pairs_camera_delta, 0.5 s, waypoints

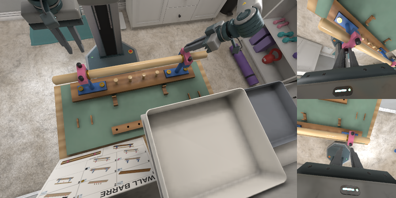R -266 -184 493, -11 30 95, -96 21 -18, 30. L 197 -255 674, -54 1 84, -49 81 -32, 18. Base. Camera 772, 11 -30 -95

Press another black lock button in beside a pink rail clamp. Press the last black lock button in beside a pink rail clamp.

R: position x=+0 y=-1 z=+0 | L: position x=+1 y=-1 z=-3 rotation rx=+0.0 ry=-0.1 rz=+0.0 grip=+12 | base forward=+0 left=+0 turn_left=+0.0
